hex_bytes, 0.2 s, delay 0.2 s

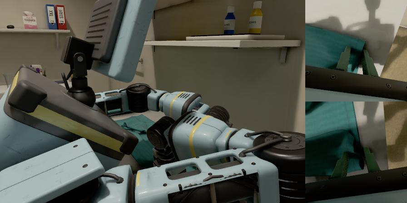R 63 438 594, 17 95 26, 51 14 -85, 35. L 230 439 690, 15 96 25, 49 15 -86, 26. Base. Camera 1236, 0 27 96, 100 0 0

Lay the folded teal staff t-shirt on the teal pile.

8017F78008257FB818B4A7FD7F280082080681ACDD800800800
